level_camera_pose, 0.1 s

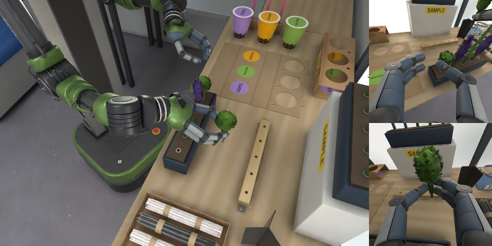R 77 536 376, 90 35 -25, -27 0 -96, 5, tips 0 -11 144, 12 11 146, -12 11 146. L 40 569 692, 64 37 -67, -73 0 -69, 20, tips 0 19 145, 12 -18 147, -12 -18 147. Base. Camera 1524, -2 80 60, 100 3 0
R519634344590535475473500404005t500500500i500500500m500500500 L510642423564537433427500431020t500500500i500500500m500500500 B500500500

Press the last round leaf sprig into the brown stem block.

R503629349590535473471500404000t500512495i500491496m500490496 L510642423564537433427500431021i500501500
